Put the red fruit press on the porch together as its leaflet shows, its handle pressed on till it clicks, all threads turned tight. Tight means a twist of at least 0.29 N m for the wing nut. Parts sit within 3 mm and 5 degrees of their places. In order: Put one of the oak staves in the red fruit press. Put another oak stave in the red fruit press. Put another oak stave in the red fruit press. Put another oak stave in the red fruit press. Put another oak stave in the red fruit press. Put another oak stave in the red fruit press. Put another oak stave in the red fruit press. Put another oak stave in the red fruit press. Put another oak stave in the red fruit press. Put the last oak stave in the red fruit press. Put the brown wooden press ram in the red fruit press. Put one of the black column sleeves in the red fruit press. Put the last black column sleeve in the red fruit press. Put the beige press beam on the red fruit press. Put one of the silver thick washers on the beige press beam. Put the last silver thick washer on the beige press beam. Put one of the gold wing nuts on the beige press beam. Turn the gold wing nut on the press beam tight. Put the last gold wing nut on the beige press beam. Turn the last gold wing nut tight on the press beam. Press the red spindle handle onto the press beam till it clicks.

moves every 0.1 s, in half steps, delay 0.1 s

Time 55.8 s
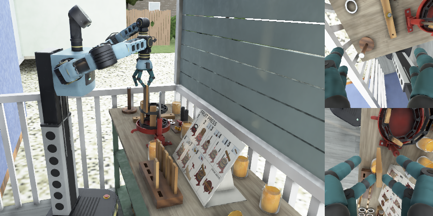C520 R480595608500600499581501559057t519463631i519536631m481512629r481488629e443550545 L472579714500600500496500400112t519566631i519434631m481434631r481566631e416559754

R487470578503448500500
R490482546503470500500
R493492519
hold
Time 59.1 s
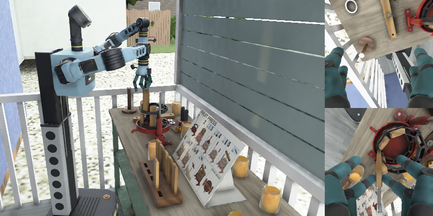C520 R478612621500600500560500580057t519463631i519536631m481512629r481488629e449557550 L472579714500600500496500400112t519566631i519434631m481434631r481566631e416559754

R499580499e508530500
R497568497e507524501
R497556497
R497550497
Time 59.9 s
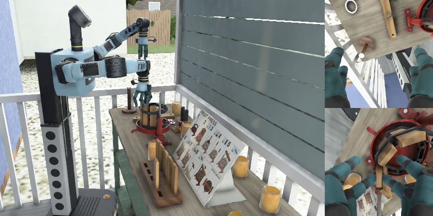C520 R478632621500600500560500580057t519463631i519536631m481512629r481488629e451565550 L472579714500600500496500400112t519566631i519434631m481434631r481566631e416559754

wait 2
Rm500496499r500504499
Rm500500501r500501500
Rt500498500i500502500m500502500r500498500
Rt500495500i500505500m500504500r500496500
Rt500495500i500506500m500513500r500486500
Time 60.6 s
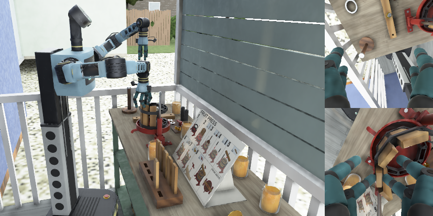C520 R478633621500600500560500580057t519463631i519537631m481513630r481487630e451566550 L472579714500600500496500400112t519566631i519434631m481434631r481566631e416559754

Rt500499500i500501500m500522501r500478501
Rt500504500i500497500
R499494499r500487501
R499474499500502500500
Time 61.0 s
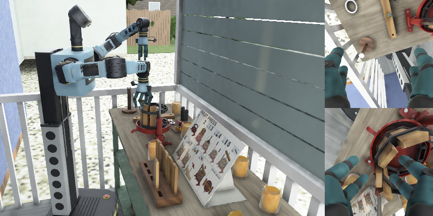C520 R478633621500600500560500580061t519462631i519539631m481532631r481468631e451565550 L472579714500600500496500400112t519566631i519434631m481434631r481566631e416559754

R498454493500510500500
R501444473500534500500
R506452447500562500500
R508470428500582500500m500501500e470480450
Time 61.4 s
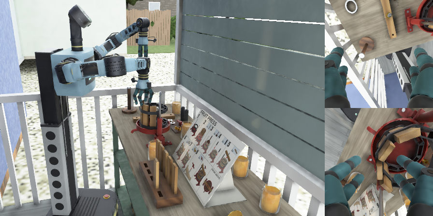C520 R478625619500600500569500573058t519463631i519537631m481536631r481464631e449562547 L472579715500600500496500400112t519566631i519434631m481434631r481566631e416559754

R510488419500592500500
R509500421500596500500
R509504426500598500500
R508504430499596501500
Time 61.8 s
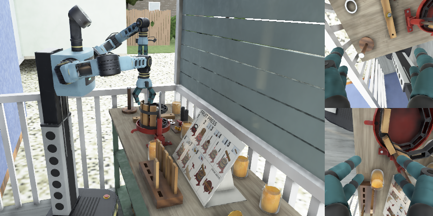C520 R480623607500600500595500532058t519463631i519537631m481536631r481464631e444561539 L472579714500600500496500400112t519566631i519434631m481434631r481566631e416559754

R507504435499596501500
R507504438499596501500e474496467
R507506438499596499500e474494470
R507506440499596499500
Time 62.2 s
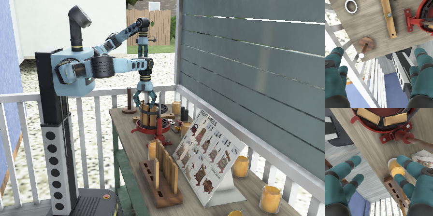C520 R482624594499600500594501467058t519463631i519537631m481536631r481464631e438561531 L472579714500600500496500400112t519566631i519434631m481434631r481566631e416559754

R505506442499596499500
R506504445500598500500
R506504445500598500500
R506504445500596500500
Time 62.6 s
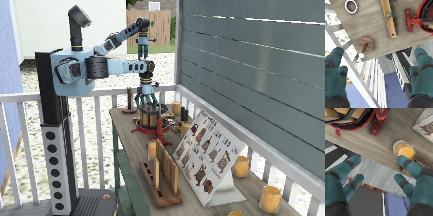C520 R484625585500600500566500425058t519463631i519537631m481536631r481464631e435561527 L472579714500600500496500400112t519566631i519434631m481434631r481566631e416559754

R506504445499596501500e478498482
R506504447499596501500
R507504449497596500500
R506504450499596499500
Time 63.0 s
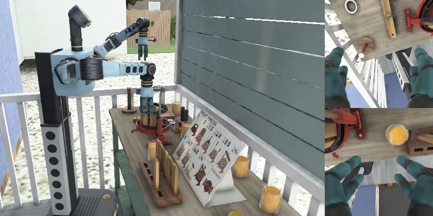C520 R485626575499600501505501400058t519463631i519537631m481536631r481464631e429562522 L472579714500600500496500400112t519566631i519434631m481434631r481566631e416559754

R504504449499596499500
R504504449500598500500
R504504449500598500500e486502489
R506504450500596500500e483496489
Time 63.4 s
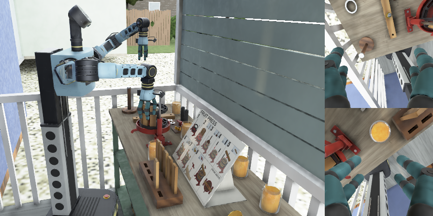C520 R487627566500600501448500414058t519463631i519537631m481536631r481464631e426563519 L472579714500600500496500400112t519566631i519434631m481434631r481566631e416559754

R506502450500596500500
R506502450497596500500
R506504450499596501500
R506504450499596501500
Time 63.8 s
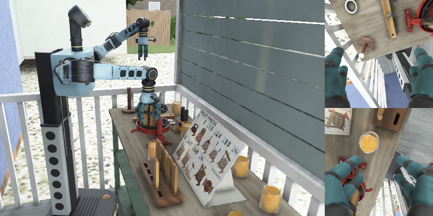C520 R488628558500600501413500451058t519463631i519537631m481536631r481464631e423563517 L472579714500600500496500400112t519566631i519434631m481434631r481566631e416559754

R504504452500596500500
R506504450499598499500
R506504450499596499500e491500495
R504504449500596500500e493498496
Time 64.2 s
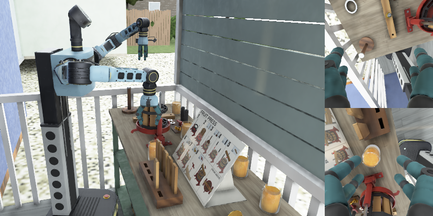C520 R489628550500600501400500508058t519463631i519537631m481536631r481464631e421564515 L472579714500600500496500400112t519566631i519434631m481434631r481566631e416559754

R504504449500596500500
R506504447500598500500
R506504447499596501500
R506504447499596501500
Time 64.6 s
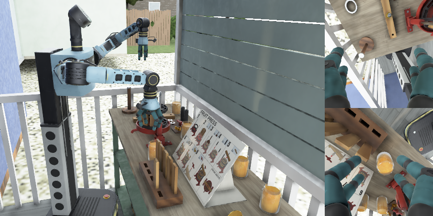C520 R491629540500600501422500563058t519463631i519537631m481536631r481464631e419564514 L472579714500600500496500400112t519566631i519434631m481434631r481566631e416559754

R506504447497596500500
R507504446499596499500
R507504443499596499500e500500500
R507504440500596500500e500504500
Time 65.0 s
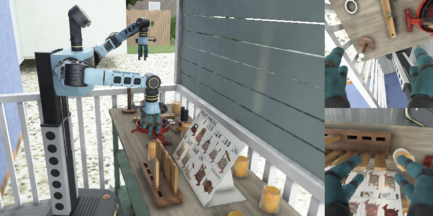C520 R492630531500600500470500595058t519463631i519537631m481536631r481464631e418566514 L472579714500600500496500400112t519566631i519434631m481434631r481566631e416559754

R507504440500598500500e503510500
R507504438500598500500
R507506435499596499500
R508504430497596500500
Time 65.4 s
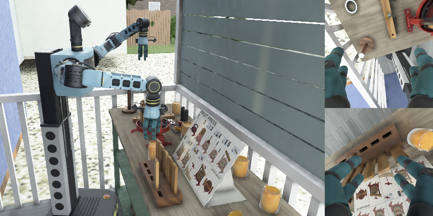C520 R494631520500600501529499596058t519463631i519537631m481536631r481464631e418567513 L472579714500600500496500400112t519566631i519434631m481434631r481566631e416559754

R508506428497596500500
R509506423499594499500
R509506423499588499500
R508504430499572499500
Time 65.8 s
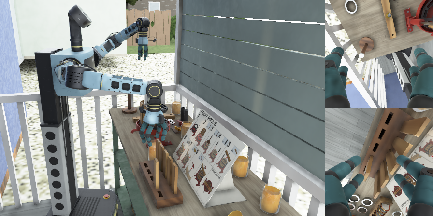C520 R496633508500600500577500564058t519463631i519537631m481536631r481464631e420568514 L472579714500600500496500400112t519566631i519434631m481434631r481566631e416559754

R507504443499554499500
R505502466499532499500
hold
hold
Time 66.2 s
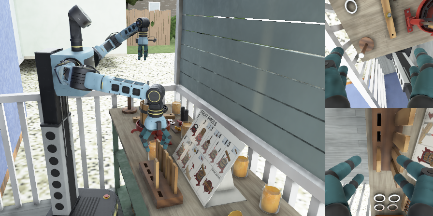C520 R498634497500600500595500530058t519463631i519537631m481536631r481464631e424569516 L472579714500600500496500400112t519566631i519434631m481434631r481566631e416559754

hold
hold
hold
hold
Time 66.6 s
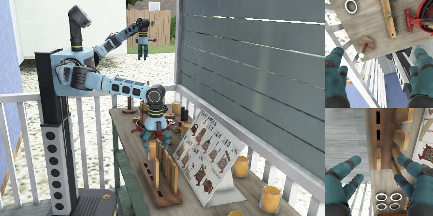C520 R498634497500600500595500530058t519463631i519537631m481536631r481464631e424569516 L472579714500600500496500400112t519566631i519434631m481434631r481566631e416559754

R497498503
hold
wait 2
R497520500
R497540500501498501500
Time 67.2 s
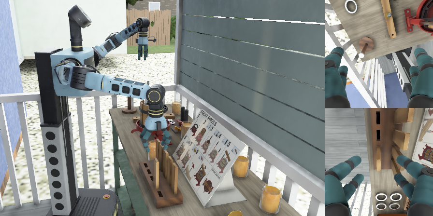C520 R498634497500600500595500530058t519463631i519537631m481536631r481464631e424570516 L472579714500600500496500400112t519566631i519434631m481434631r481566631e416559754

R497556500
R496556502
R496552502
R496542502
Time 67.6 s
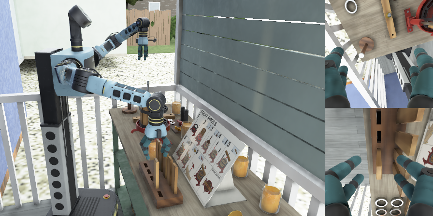C520 R498643497499600500595501531058t519463631i519537631m481536631r481464631e425572517 L472579714500600500496500400112t519566631i519434631m481434631r481566631e416559754

R497526500
hold
hold
hold
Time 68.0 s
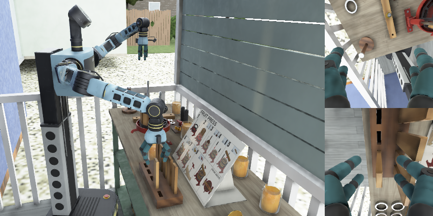C520 R498648497499600500595500531058t519463631i519537631m481536631r481464631e426575517 L472579714500600500496500400112t519566631i519434631m481434631r481566631e416559754

Rm500493500r500508500
Rm500496502r500504502
Rm500491499r500510499
Rm500491499r500510499
Rm500490499r500510499
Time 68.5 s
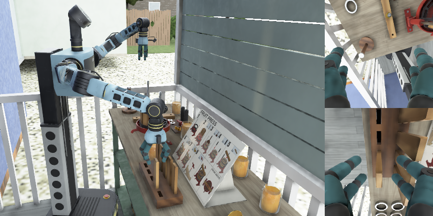C520 R498648497500600500595500531058t519463631i519537631m481529631r481473631e426575517 L472579714500600500496500400112t519566631i519434631m481434631r481566631e416559754

Rm500492499r500509499
Rm500493499r500508499
Rm500493499r500508498
Rm500493499r500508498
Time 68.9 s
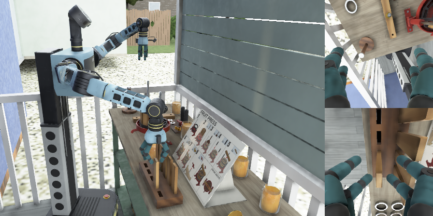C520 R498648497500600500595500531058t519463631i519537631m481520630r481482630e426575517 L472579714500600500496500400112t519566631i519434631m481434631r481566631e416559754

Rm500493499r500507498
Rm500493499r500507499
Rm500493499r500506499
Rm500493499r500506499
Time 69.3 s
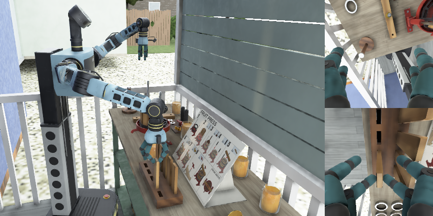C520 R498648497500600500595500531058t519463631i519537631m481514630r481489629e426575517 L472579714500600500496500400112t519566631i519434631m481434631r481566631e416559754

R497496503m500493498r500507498
R496476502e500488500
R497452500e497478500
R499426501500498500500e492470500
R497406506500494500500e493468499
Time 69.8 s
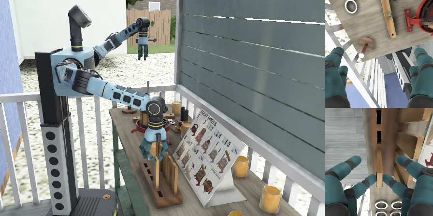C520 R498643497500600500595500531058t519463631i519537631m481513630r481489629e425571517 L472579714500600500496500400112t519566631i519434631m481434631r481566631e416559754

R495386520500486500500e486460498
R493374540500476500500
R489374567500468500500
R486384594499460501500
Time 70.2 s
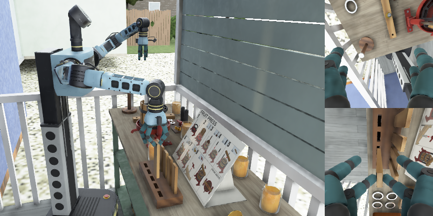C520 R497623501500600500592500540057t519463631i519537631m481513630r481489629e421564515 L472579714500600500496500400112t519566631i519434631m481434631r481566631e416559754

R483404616499456501500
R480422632500452503500
R480442643501450501500
R480454649501446501500e507472513
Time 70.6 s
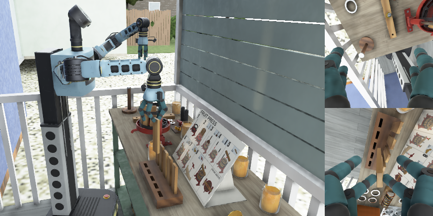C520 R495608518500600499580500560057t519463631i519537631m481513630r481489629e418560515 L472579714500600500496500400112t519566631i519434631m481434631r481566631e416559754

R479466651501444501500e516472518
R479470653503440503500e528470526
R477474655503440503500e533472532
R477474655503438503500e539470537
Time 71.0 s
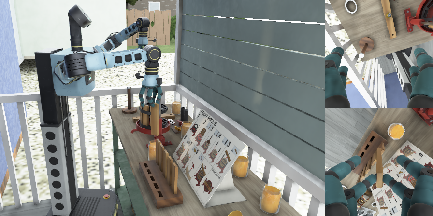C520 R491601547500600499552501585057t519463631i519537631m481513630r481489629e421554519 L472579714500600500496500400112t519566631i519434631m481434631r481566631e416559754

R477476655503438500500e544470544
R477476655503438500500
R477476655503440500500
R477476655501440501500
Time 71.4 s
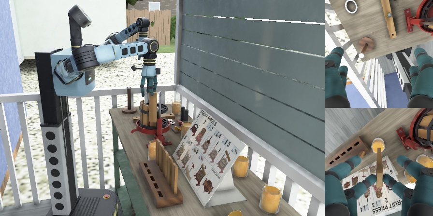C520 R488597573500600499518501598057t519463631i519537631m481513630r481489629e429549527 L472579714500600500496500400112t519566631i519434631m481434631r481566631e416559754

R479476653501440501500
R479476653503442500500
R479476653503444500500
R476476653504448501500e545476606
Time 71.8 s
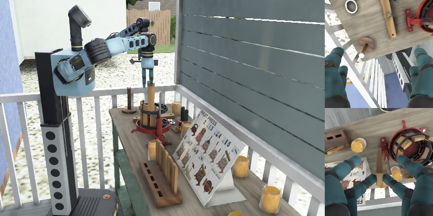C520 R485593597500600498487502599057t519463631i519537631m481513630r481489629e436545538 L472579714500600500496500400112t519566631i519434631m481434631r481566631e416559754

R476476653503452500500
R476476653503454500500
R477482649503460500500
R478490636503466500500
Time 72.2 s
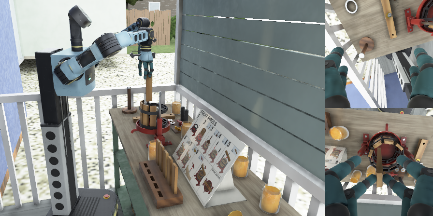C520 R481588627500600499455501589057t519463631i519537631m481513630r481489629e445541563 L472579714500600500496500400112t519566631i519434631m481434631r481566631e416559754

R483508605503474500500
R486524570503482500500
R492524534
R496514513
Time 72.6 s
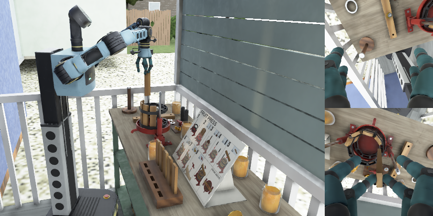C520 R478590644500600499442501582057t519463631i519537631m481513630r481489629e447542575 L472579715500600500496500400112t519566631i519434631m481434631r481566631e416559754

hold
hold
hold
R497516497
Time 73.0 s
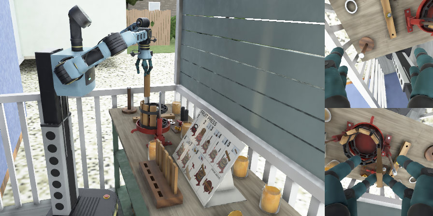C520 R478591645500600500442500581057t519463631i519537631m481513630r481489629e447543576 L472579714500600500496500400112t519566631i519434631m481434631r481566631e416559754

R497534494501498499500
R497544492
R494544492
R496536493
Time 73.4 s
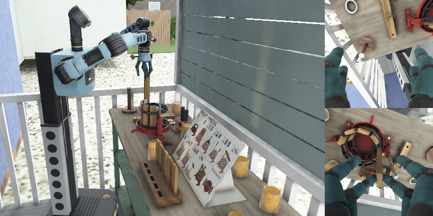C520 R478596645500600500441500581057t519463631i519537631m481513630r481489629e448545574 L472579714500600500496500400112t519566631i519434631m481434631r481566631e416559754

R496528496
R497522497
R497518497
R497518497
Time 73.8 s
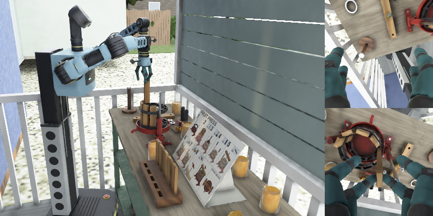C520 R478602644500600500441500581057t519463631i519537631m481513630r481489629e449546573 L472579714500600500496500400112t519566631i519434631m481434631r481566631e416559754

R497516497
R497512497
hold
hold
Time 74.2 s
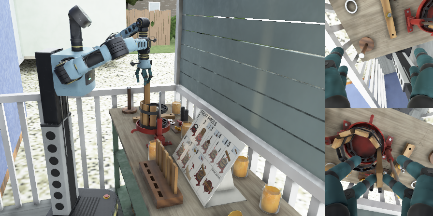C520 R478604644500600500441500581057t519463631i519537631m481513630r481489629e449547573 L472579714500600500496500400112t519566631i519434631m481434631r481566631e416559754

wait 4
R498498496
hold
hold
hold
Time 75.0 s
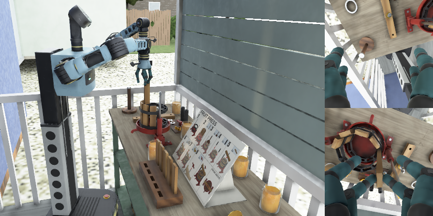C520 R478605644500600500441500581057t519463631i519537631m481513630r481489629e449547573 L472579714500600500496500400112t519566631i519434631m481434631r481566631e416559754

R497524497
R496550499
R496578499
R499588499
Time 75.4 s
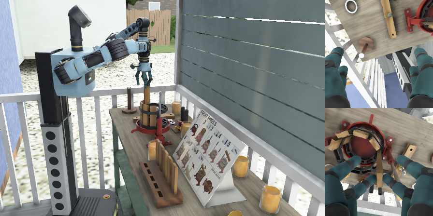C520 R478612644500600500441500581057t519463631i519537631m481513630r481489629e451550573 L472579714500600500496500400112t519566631i519434631m481434631r481566631e416559754

R499582499500500500500
R499568499
R496556499
R496550499
